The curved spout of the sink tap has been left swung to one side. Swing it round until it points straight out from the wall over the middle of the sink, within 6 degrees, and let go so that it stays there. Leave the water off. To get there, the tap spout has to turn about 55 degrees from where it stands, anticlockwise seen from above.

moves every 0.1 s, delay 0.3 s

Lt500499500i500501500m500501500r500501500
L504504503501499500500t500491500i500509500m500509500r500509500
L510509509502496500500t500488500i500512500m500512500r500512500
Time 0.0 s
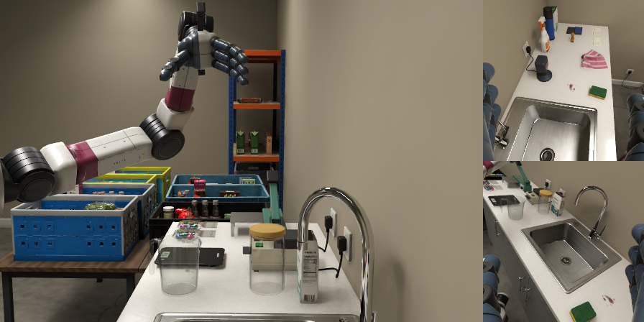C507 R387520399564524573576470443126t500425645i523574647m500574647r477574647e274505379 L482490496515545412401508488126t500576645i523426647m500426647r477426647e447529586

L517516515504493501500t500489500i500511500m500511500r500511500
L522522519505491501500t500492500i500511500m500511500r500511500
L527528523506489501500t500493500i500511500m500511500r500511500
L530532525508487502500t500494500i500511500m500511500r500511500
L532534526509486502500t500494500i500511500m500511500r500511500
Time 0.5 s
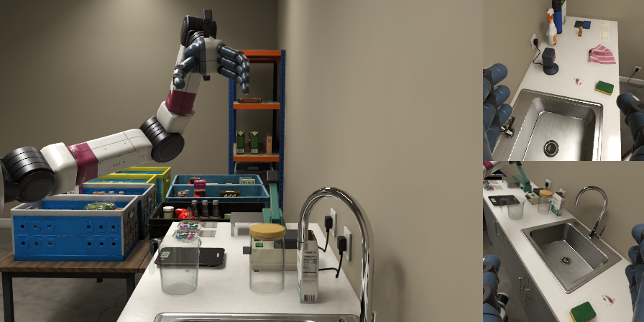C507 R387520399564524573577471443126t500425645i523574647m500574647r477574647e274505378 L488496502522549416402508479104t500563646i523441647m500441647r477441647e446532588

L533535524509485501500t500493499i500511500m500511500r500511500
L533536523509485501500t500492499i500511500m500511500r500511500
L532537521509485502500t500491500i500510500m500510500r500510500
L533538519509486502500t500490500i500505500m500505500r500505500
L533539516509486501500t500489500i500504500m500504500r500504500
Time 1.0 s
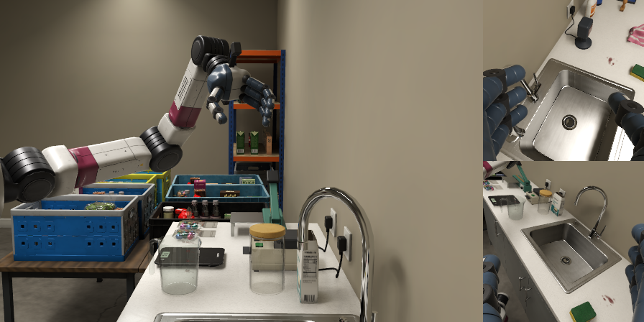C507 R387520399564524573577471443126t500425645i523574647m500574647r477574647e274505378 L506515515540561432410510457077t500553645i523458647m500458647r477458647e445539591

L534541513508487501500t500490500
L534541509507487501500t500501500
L532540505506489501500t500493499i500506499m500506499r500506499
L529537500505492500500t500496500i500501500m500501500r500501500
L525532497504494500500
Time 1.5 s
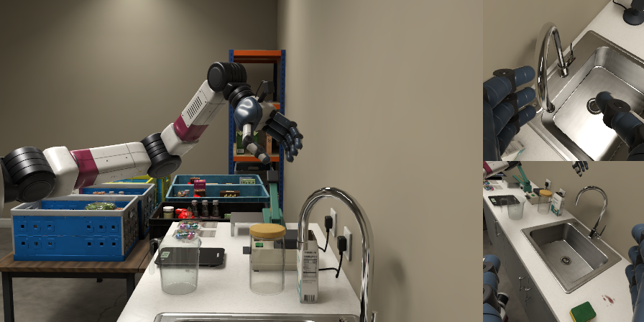C507 R387520399564524573576471443126t500425645i523574647m500574647r477574647e274505379 L524536524552571453423515438059t500542645i523464647m500464647r477464647e444542591

L521527495t500498500i500498500m500498500r500498500
L517521494
L513517494
L510513495t500499500
L507510496
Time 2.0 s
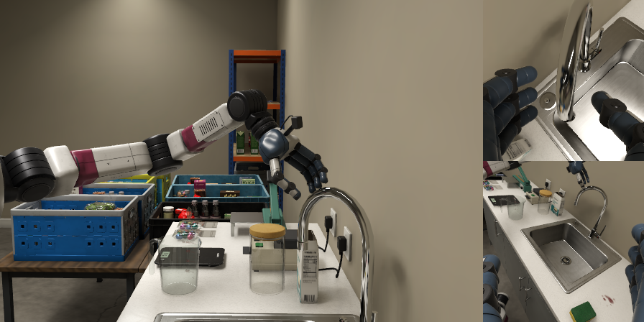C507 R387520399564524573576471443126t500425645i523574647m500574647r477574647e274505379 L536552523555574462428518433054t500538645i523465647m500465647r477465647e446541589

L504505497
hold
L500501500
hold
L500500500
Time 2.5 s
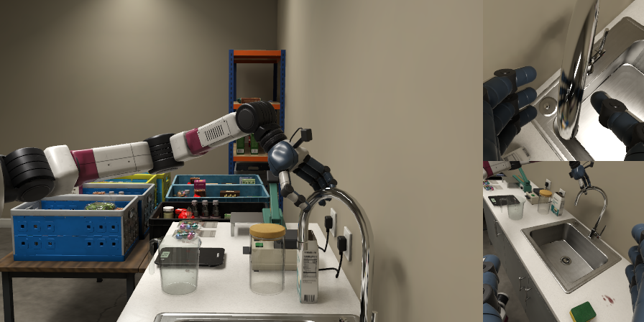C507 R387520399564524573577471443126t500425645i523574647m500574647r477574647e274505378 L540557521555574462428518433054t500537645i523465647m500465647r477465647e447541588

hold
L499499498t500495499i500502500m500502500r500502500
L498498497t500496500i500504500m500504500r500504500
L498497497t500495500i500505500m500505500r500505500
L498498497t500498500i500501500m500501500r500501500
L499499498t500492498i500504499m500504499r500504499
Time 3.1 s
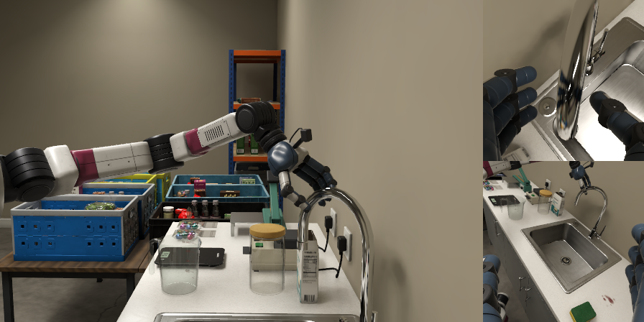C507 R387520399564524573577471443126t500425645i523574647m500574647r477574647e274505378 L539557520555574462428518433050t500534645i523467647m500467647r477467647e448541587

Lt500497500i500502500m500502500r500502500
Lt500492498i500505499m500505499r500505499
Lt500497501i500507501m500507501r500507501
Lt500497501
Lt500497501i500504500m500504500r500504500
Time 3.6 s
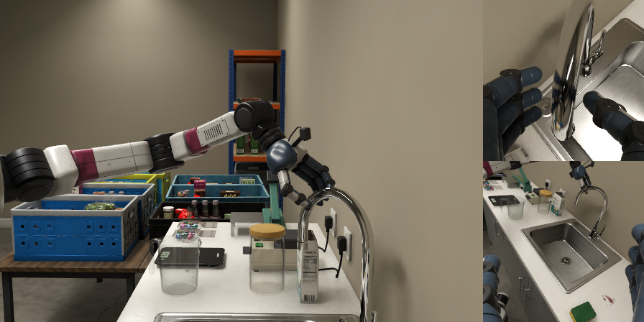C507 R387520399564524573577471443126t500425645i523574647m500574647r477574647e274505378 L539556519555574462428518433039t500528644i523471646m500471646r477471646e448540587

Lt500496501i500505500m500505500r500505500
Lt500499500i500502500m500502500r500502500
Lt500494498i500504499m500504499r500504499
Lt500499500i500501500m500501500r500501500
Lt500495499i500503499m500503499r500503499
L497500498500498501500t500498500i500503500m500503500r500503500
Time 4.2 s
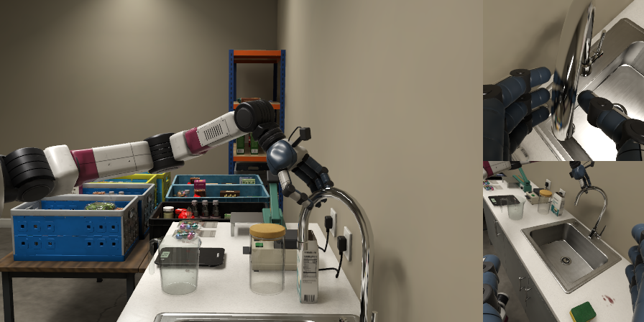C507 R387520399564524573577471443126t500425645i523574647m500574647r477574647e274505378 L539556519555574462428518433023t500521644i523480646m500480646r477480646e448540587

L494500496499496501500t500496500i500504500m500504500r500504500
L489499491498493502500t500497501i500504501m500504501r500499501
L485500487497490504500t500499501i500499500m500504500r500498500
L483500483496487504500t500498499i500502499m500501499r500503499
L482500480495486504500t500492497i500505498m500504498r500506499
L482500478495486505500t500487494i500508497m500507497r500509497
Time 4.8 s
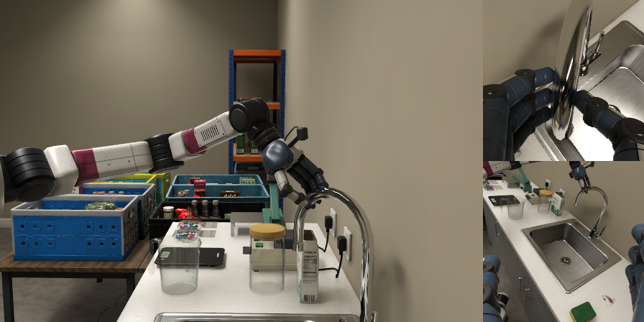C507 R387520399564524573577471443126t500425645i523574647m500574647r477574647e274505378 L535556516556575465435514425018t500519645i523482647m500483647r477481647e448540587

L484499476495485505500r500507498
L485499475494485504500t500487495i500508498m500507498r500508498
L487499474493485503500t500487495
L489499473493485502500
L490498472493485502500e510489480
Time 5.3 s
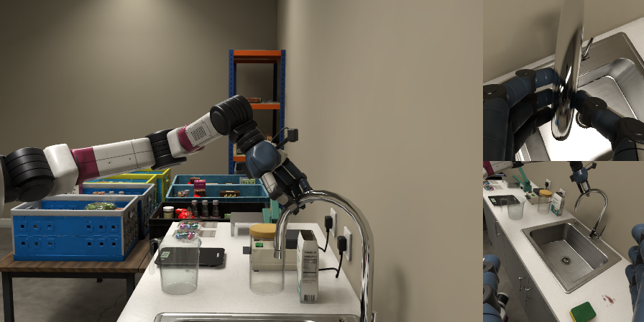C507 R388520399564524573577471443126t500425645i523574647m500574647r477574647e274505379 L526556505559577474457502410014t500517644i523484646m500485646r477484646e450536583

L492498473493486502500
L495498476494488501500
L496497481495491500500t500487495i500509497m500506498r500508497
L497497486496493500500
L498497492497496500500
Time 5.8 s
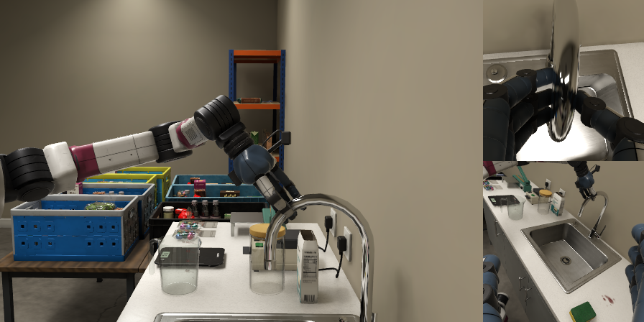C507 R388520399564524573577471443126t500425645i523574647m500574647r477574647e274505378 L523557491562576481482490402012t500516644i523484646m500486646r477484647e455530573

hold
hold
Lt500488495
L498497500t500494498i500504499m500502499r500504499
Lt500501500i500499500m500499500r500499500
Lt500502500i500498500m500498500r500498500
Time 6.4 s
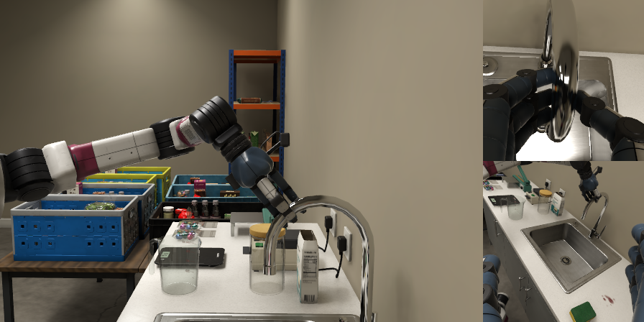C507 R388520399564524573577471443126t500425645i523574647m500574647r477574647e274505378 L522557487563575483489487401012t500516645i523484647m500486646r477484647e456528570

Lt500503500i500497500m500497500r500497500
L498498501500500500500t500503500i500497500m500497500r500497500
L499499501t500509500i500492500m500492500r500492500
Lm500491500
Li500496500m500493500r500496500
Lm500497500
hold
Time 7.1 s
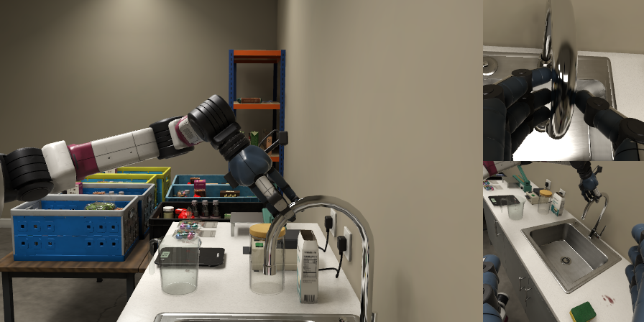C507 R387520399564524573577471443126t500425645i523574647m500574647r477574647e274505378 L522556487564575483489486402026t500523645i523477647m500479646r477477647e456528570

L497497501t500509500i500492500m500492500r500492500
L493492503t500517500i500483500m500484500r500483500
L486486506t500519500i500481500m500481500r500481500
L479482510
L472481517
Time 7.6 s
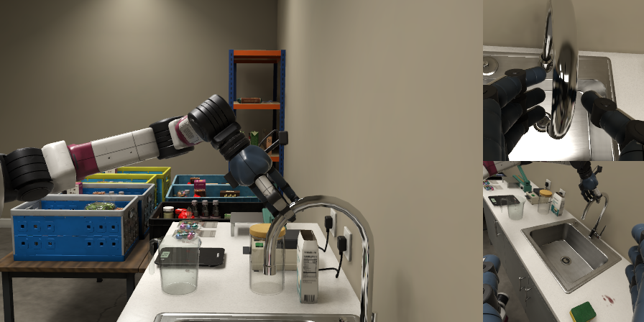C507 R387520399564524573577471443126t500425645i523574647m500574647r477574647e274505378 L521555488564575483489487402043t500531645i523471647m500470646r477471647e455528571

L467483523t500504500
L466487526
L470492526
L476497522
L482499517
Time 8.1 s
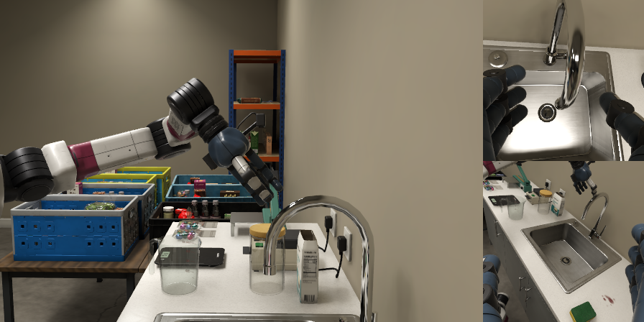C507 R387520399564524573577471443126t500425645i523574647m500574647r477574647e274505378 L508546496564575482489486402075t500547645i523454647m500454646r477454647e451531580

L489500510
L495500504
L499500501
hold
hold
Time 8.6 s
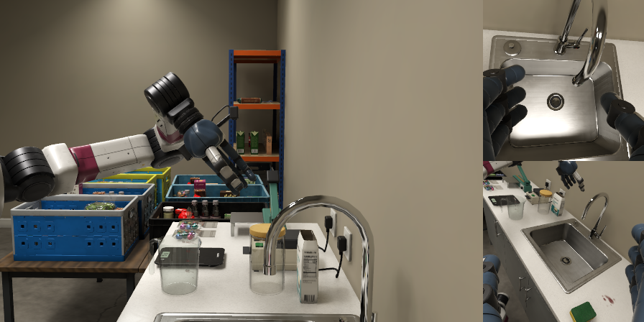C507 R387520399564524573577471443126t500425645i523574647m500574647r477574647e274505378 L498545505564575482489486402076t500547645i523454647m500454646r477454647e448535586

hold
hold
hold
hold
hold
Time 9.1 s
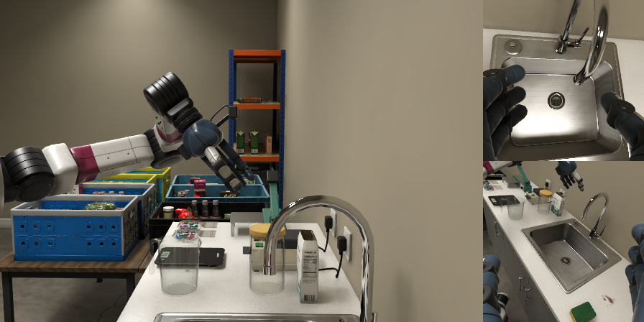C507 R387520399564524573577471443126t500425645i523574647m500574647r477574647e274505378 L497545505564575483489486402076t500547645i523454647m500454646r477454647e448535586

hold
hold
hold
hold
hold
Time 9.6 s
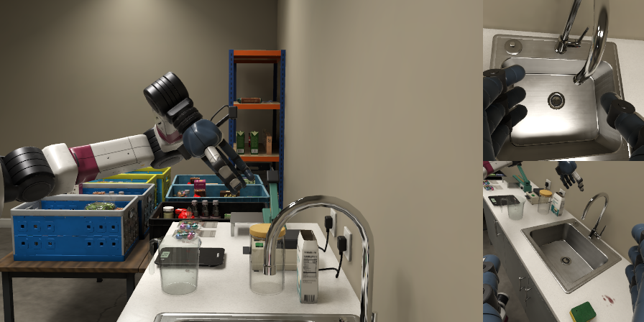C507 R387520399564524573577471443126t500425645i523574647m500574647r477574647e274505378 L497545505563575483489487402076t500547645i523454647m500454646r477454647e448535586

done
